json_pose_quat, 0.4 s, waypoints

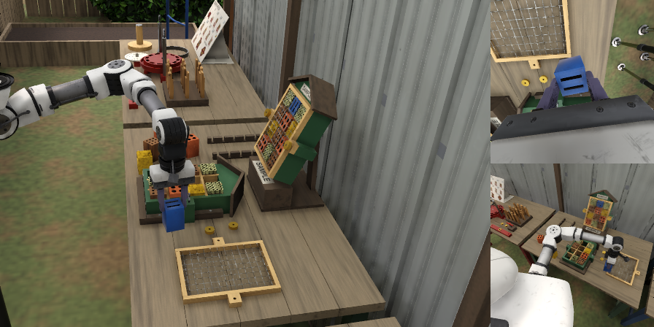R 570 -408 931, 0 0 -100, -97 23 0, 50. Base. Camera 37 -1408 1730, 53 68 -51, 81 -58 6
{"arm": {"position": [0.570, -0.408, 0.931], "rotation": [0.001, 0.619, -0.785, 0.000], "gripper": 0.050}, "base": [0.000, 0.000, 0.000]}

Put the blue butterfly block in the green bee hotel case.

{"arm": {"position": [0.685, -0.307, 0.959], "rotation": [-0.003, 0.589, -0.808, 0.000], "gripper": 0.041}}
